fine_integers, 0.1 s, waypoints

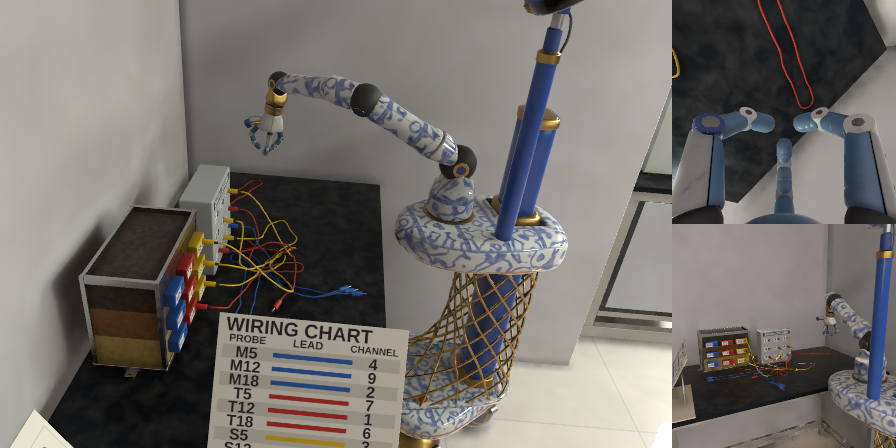R 623 -324 172, 18 -12 -98, 0 -99 12, 25, tips 0 -20 133, 18 10 133, -18 11 133. Base. Camera 724 1547 990, -17 -85 -50, -99 15 7
62346,-32365,17247,30113,99,2710,2527,0,-2044,13264,1787,1021,13307,-1785,1083,13279,0,0,0

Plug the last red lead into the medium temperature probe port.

62290,-32366,17235,30070,139,2928,2594,0,-2098,13243,1822,1113,13286,-1768,1071,13267,-550,-5629,4
